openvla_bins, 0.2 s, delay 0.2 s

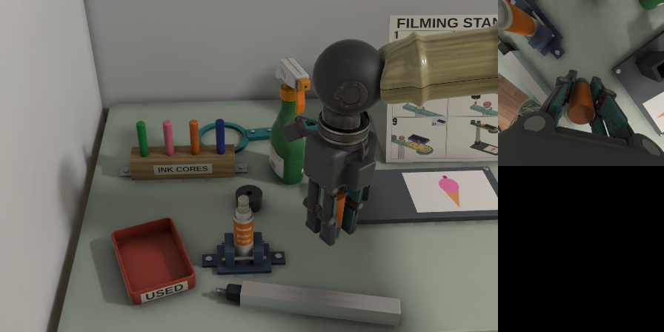R 116 76 853, -1 78 63, 81 -36 46, 26. Camera 663, 0 -78 -62

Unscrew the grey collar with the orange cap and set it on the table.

127 131 130 128 128 128 49
